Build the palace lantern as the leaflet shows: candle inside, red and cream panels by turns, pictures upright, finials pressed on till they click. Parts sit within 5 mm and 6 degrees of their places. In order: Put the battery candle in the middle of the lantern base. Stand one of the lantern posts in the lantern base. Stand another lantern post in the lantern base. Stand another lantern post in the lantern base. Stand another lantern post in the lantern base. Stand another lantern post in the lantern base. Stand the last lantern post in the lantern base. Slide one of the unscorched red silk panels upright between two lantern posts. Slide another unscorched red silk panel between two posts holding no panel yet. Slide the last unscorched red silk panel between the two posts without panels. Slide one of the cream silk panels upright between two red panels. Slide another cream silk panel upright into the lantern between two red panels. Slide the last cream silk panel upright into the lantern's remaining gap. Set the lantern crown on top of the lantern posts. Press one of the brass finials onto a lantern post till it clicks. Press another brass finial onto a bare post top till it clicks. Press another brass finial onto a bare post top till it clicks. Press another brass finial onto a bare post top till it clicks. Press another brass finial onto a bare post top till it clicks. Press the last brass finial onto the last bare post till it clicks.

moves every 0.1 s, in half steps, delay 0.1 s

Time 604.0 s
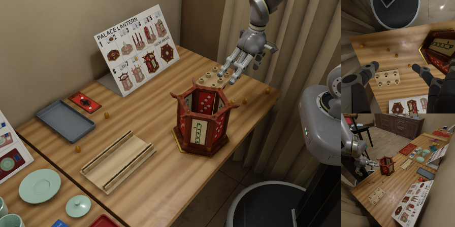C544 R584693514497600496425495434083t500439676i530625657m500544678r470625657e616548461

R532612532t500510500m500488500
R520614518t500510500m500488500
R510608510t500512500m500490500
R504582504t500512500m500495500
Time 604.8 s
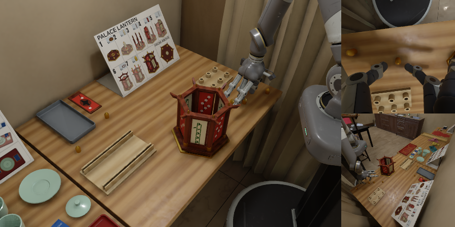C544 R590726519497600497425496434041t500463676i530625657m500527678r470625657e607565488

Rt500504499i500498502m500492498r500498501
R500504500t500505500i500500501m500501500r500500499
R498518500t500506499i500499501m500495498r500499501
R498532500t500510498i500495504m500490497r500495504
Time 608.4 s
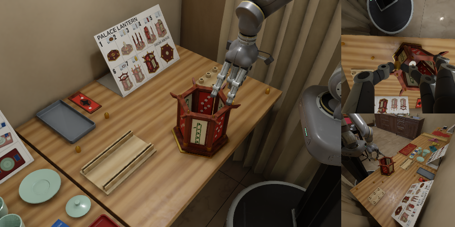C544 R560676466498600498437497422014t500478675i530599675m500515677r470603673e628541436

R474516452
R486524476498498502500
R494516494
R500504500
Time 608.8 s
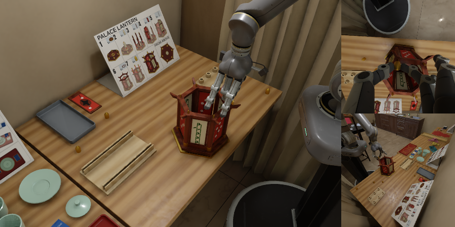C544 R557680462498600497438496422014t500478675i530599675m500515677r470603673e624541437

hold
R500500500
hold
R498506498
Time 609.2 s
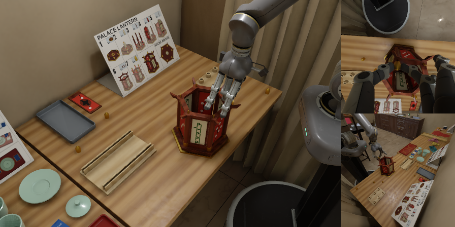C544 R557680462497600497438496422014t500478675i530599675m500515677r470603673e625541437

R498510498502500500500
R500510498
R500510500
R500510500
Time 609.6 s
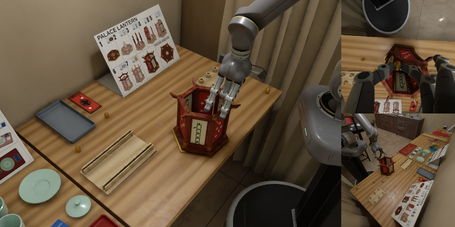C544 R557682461497600498438497421014t500478675i530599675m500515677r470603673e623542438

R500510500
R500510500
R500510500
R500510500
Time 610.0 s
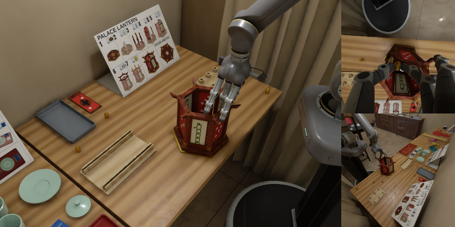C544 R557685461497600498438497421014t500478675i530599675m500515677r470603673e621542439

R500510500
R500514500
R500518500
R500522500
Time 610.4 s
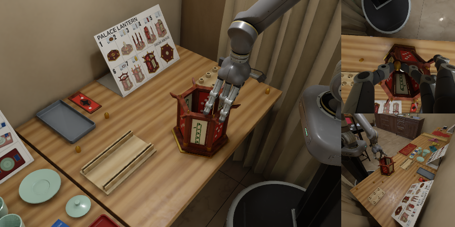C544 R557685461497600498438497421013t500479674i530599675m500516677r470603673e620542440

R502522500500500498500
R502518500
R502506500
R502500498
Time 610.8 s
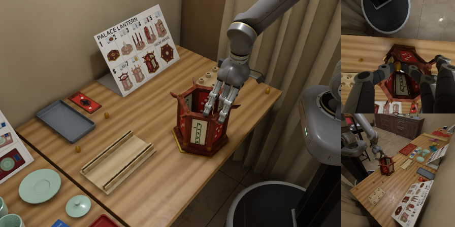C544 R557686461497600497438496421012t500480674i530601674m500515676r470603673e619543440

R502498498
R500500500
Rt500516494i500497501m500474488r500504498
Rt500514495m500476489
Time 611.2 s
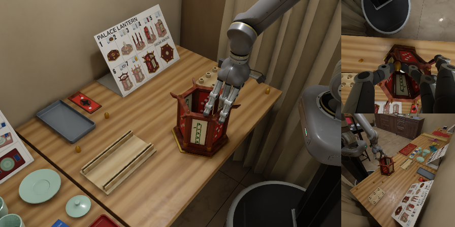C544 R557686461498600497438496421012t500479674i530600674m500515677r470604673e619543440

Ri500498501m500477490r500504497
Rt500507498i500499501m500489496r500501500
Rt500500499i500501500m500499500r500498502
Rt500499500m500501500r500496503
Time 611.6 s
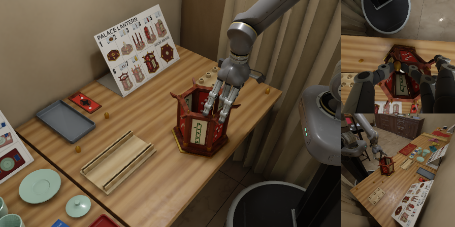C544 R557686461498600498438497422014t500478675i530600674m500516677r470607671e619542440

Rt500498500m500502500r500497502
Rt500497500m500503500
Rt500496500i500501499m500504500r500501499
Rm500504500
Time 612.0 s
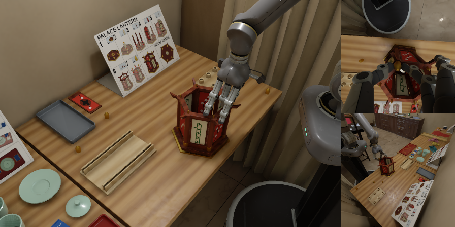C544 R557686461498600498438497422021t500475675i530601674m500519677r470603673e619543440

Rt500501500m500504500
hold
hold
R500490500t500498500i500507496m500507500r500511493
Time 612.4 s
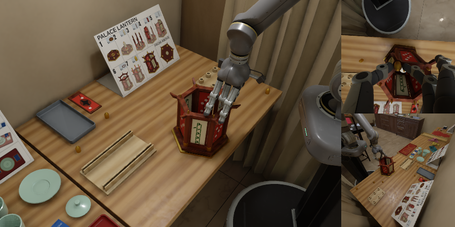C544 R557686461498600498438497422023t500476675i530602673m500522677r470600675e619543440

R500474500t500496501i500509494m500508501r500518488
R502458506500502500500i500517488m500505501r500516489
R504446514500504500500t500497501i500516488m500501501r500517487
R512448540500510500500i500513490r500510492
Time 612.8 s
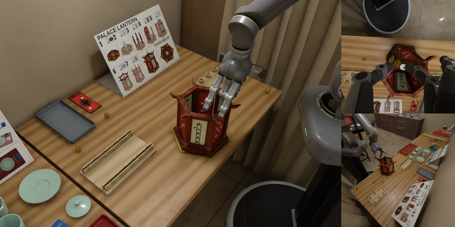C544 R557678463497600498437497422033t500472675i530616663m500528678r470616664e626541437

R524462574500518500500r500508493
R532478598500524500500t500499500i500504497m500499500r500504496
R534488610500528498500r500502498
R536500614500532498500r500504496
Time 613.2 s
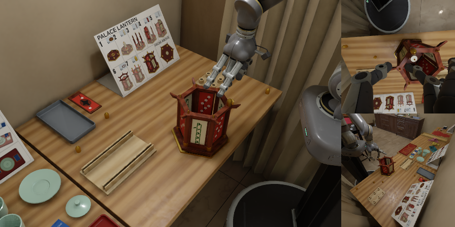C544 R564672482497600498425496434033t500471676i530624657m500527678r470621660e628541438

R536512614500534500500
R534536606500536500500
R530562594502536500500
R524586576502536500500
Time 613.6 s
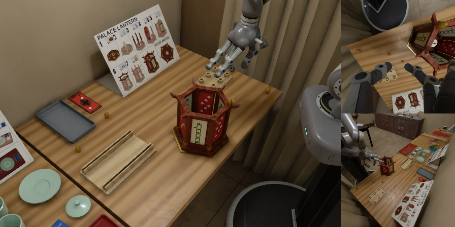C544 R572682508496600498408496460033t500471676i530625657m500527678r470621660e620544450

R520602556502534500500
R514612538502532500500
R508618528502532500500
R504616518502530502500
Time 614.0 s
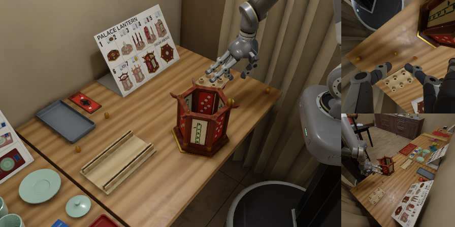C544 R575707517497600498401496485033t500471676i530625657m500527678r470621660e606553468

R504612510502526502500
R502592502502518502500
R500566498502510502500
R498538496
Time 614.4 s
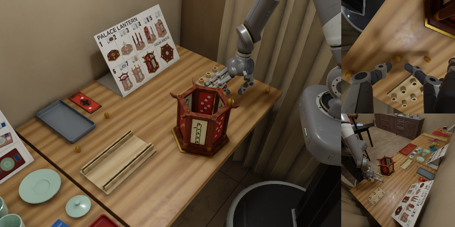C544 R576725518496600499400496497033t500471676i530625657m500527678r470621660e598565482

R498516498
R500502498502500500500
hold
hold
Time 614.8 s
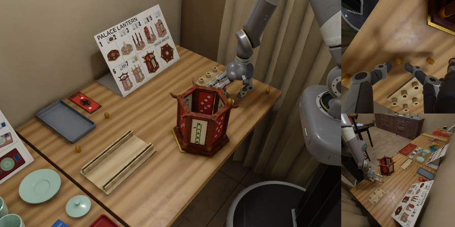C544 R575725517496600500400496497033t500471676i530625657m500527678r470621660e597566483

R498510500
R498526498
R498536498
R498534500m500499500r500503497
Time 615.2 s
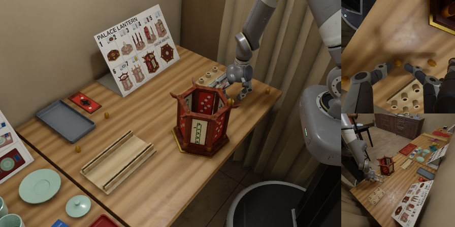C544 R575730517496600500400496497033t500471676i530625657m500527678r470621660e595569486

R500524500t500505500m500495500
hold
Rm500495500
Rt500505500m500495500
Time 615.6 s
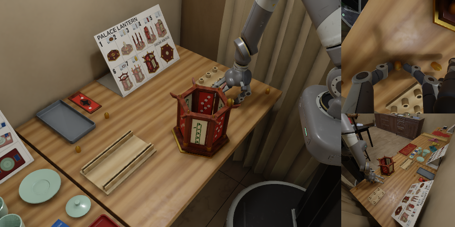C544 R575733517496600500400496497023t500476676i530625657m500522678r470620661e594571488

Rt500504500m500495500
Rt500504500m500495500
Rt500499500m500499500
Rt500509497i500497503m500485494r500502498
Rt500518493i500493506m500472487r500499501
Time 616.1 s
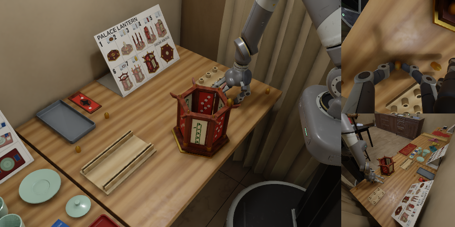C544 R575733517496600500400496497019t500477676i530625657m500519679r470620661e594571488

Rt500525489i500493506m500465481r500495504
R500492500i500492506m500467482r500493505
R500476500t500524489i500492506m500466482r500492506
R500452498500502500500i500492506r500492505
